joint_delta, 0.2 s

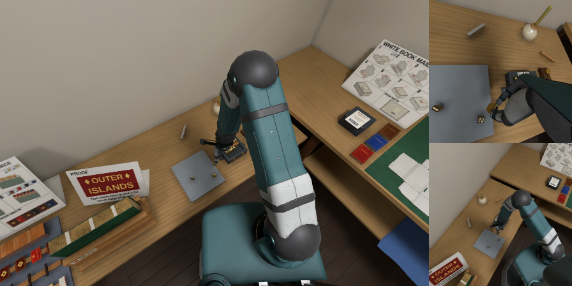R joints -17 47 122 2 33, 425 147 94, -47 19 -86, 85 -18 -50, 5, tips 15 32 124, 16 60 125, 7 44 65. Torso joints 785. Base. Head -2 58. Camera 9 171 923, 53 -2 -85, -3 -100 0

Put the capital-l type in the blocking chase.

R544525418652686495t501506498i501495498m500500500 B500500500
